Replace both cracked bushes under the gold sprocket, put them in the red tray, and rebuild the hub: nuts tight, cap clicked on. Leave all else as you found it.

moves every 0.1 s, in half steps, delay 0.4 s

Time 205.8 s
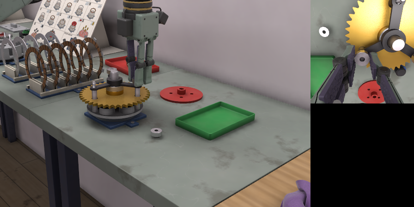C522 R490576481500600500440500580024e421529538

R499500502500624500500e497496501
R499500502500622500500e500500500
R499500502500624500500e500500500
R499500502502620501500
R501500503502624501500e498492499
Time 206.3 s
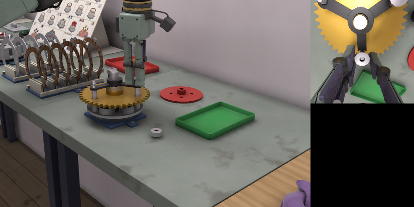C522 R490576480500600500546500589024e423534539

R501500503500624500500
R501500503500622500500e500500500
R501500503500624500500e498496499
R501500503500620500500
R502500504500622500500e498496499
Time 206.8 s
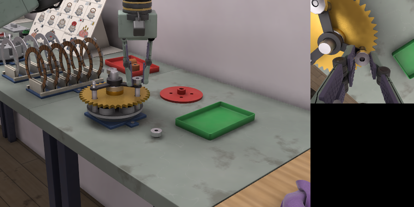C522 R490576480500600500600500509024e423534539

R503500502500620500500
R503500502501622498500e500498500
R503500502501624498500e500498500
R502500501501616498510
R502500501500572500507
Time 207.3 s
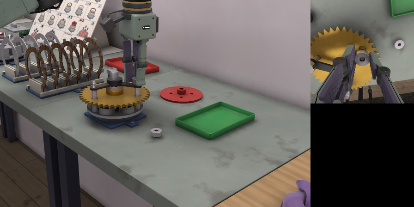C522 R489576480500600500541500409024e423534539

hold
hold
R501500498501500498500
hold
hold
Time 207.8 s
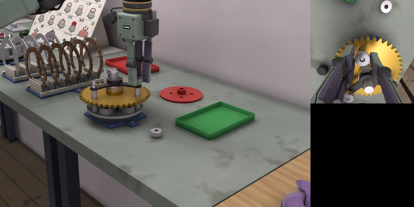C522 R489576481500600500450500414026e424536539

hold
R498500499500450500500
R497500501500400500500
R497500501500378500500e481458497
R500500500498378499500
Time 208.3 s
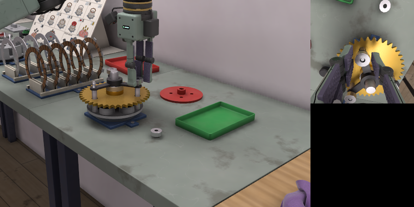C522 R490576480500600500446500416031e424536539

R501500498498376499500
R500500500500378500500
R500500500500378500500e497488498
R502498501500376500500e500500500
R500500500500378500500e501506503
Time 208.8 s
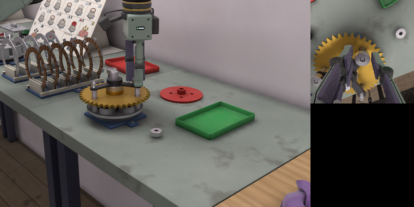C522 R489576480500600500533500406031e421529538

R500500500500378500500e497498501
R500500500500378500500e499502502
R500500500500376500500e498496499
R500500500500378500500e500500500
R500500500500378500500e500500500
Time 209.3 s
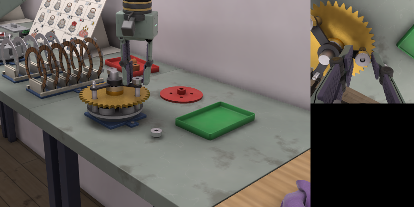C522 R489576480500600500599500488031e420525537

R500500500500378500500e502504501
R500500500500378500500e503508502
R500500500500378500500e502504501
R500500500500378500500e500502500
R500500500500378500500e498498499
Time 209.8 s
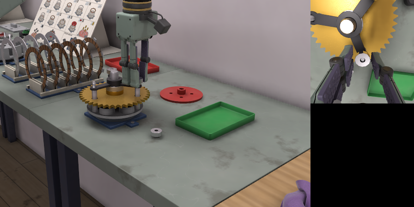C522 R489576480500600500553500585031e420525537

R500500500500378500500e500500500
R500500500502378501500e500498500
R500500500500384500481e501498498
R500500500500426500500
R500500500500474500500
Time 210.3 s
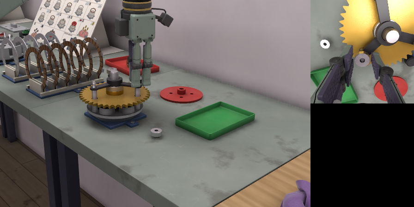C522 R489576480500600500447500585031e420525537

R500500500
R500500500500500500500
hold
R500500500500508500500
R500500500500550500500e508522505
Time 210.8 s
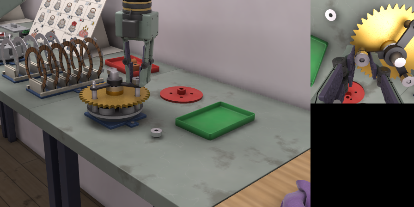C522 R489576480500600500406500534024e420525537

R500500500500596500500
R500500500500616500500
R500500500500620500500
R500500500500624500500e510526504
R500500500500624500500e503510502
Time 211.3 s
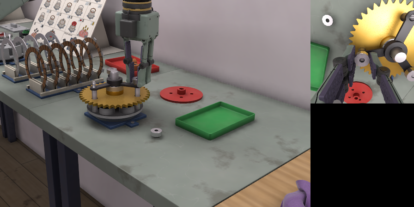C522 R489576480500600500417500556023e420526537

R500500500500620500500
R500500500500622500500e498496499
R500500500500622500500
R500500500500624500500e497490498
R498500499500624500500
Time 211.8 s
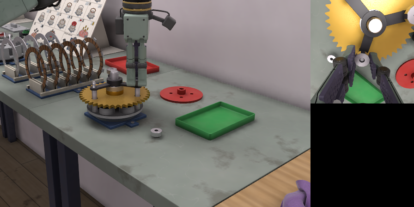C522 R489576481500600500514500599023e423534539

R498500499500624500500e502504501
R498500499500622500500e501496498
R498500499500622500500
R498500499500624500500e498494499
R498500499500624500500
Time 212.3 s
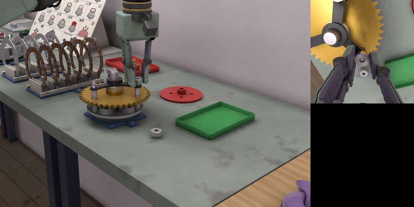C522 R490576481500600500595500531023e423534539

R498500499500624500500e498494499
R498500499500624500500e497498501
R498500499500622500500e497498501
R497500501500624500500e497498501
R497500501500622500500
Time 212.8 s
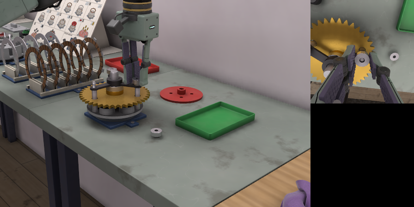C522 R490576480500600500569500428023e423534539

R497500501500614500510
R497500501500574500507
hold
R500500500500504500500
hold
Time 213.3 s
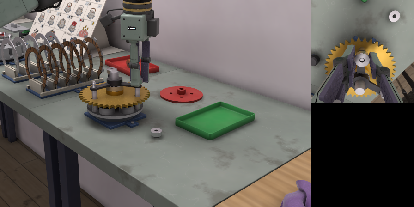C522 R490576480500600500465500406023e423534539

hold
hold
R500500500500454500500
R501498498500406500500
R500498500500384500500
R502498501500386500500
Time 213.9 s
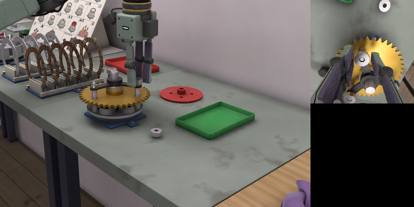C522 R489576480500600500446500416031e424537539

R502500501500384500500e485458493
R500500500500386500500
R498500499500384500500e489474495
R500500500500386500500e496494500
R502500501500384500500e496492500
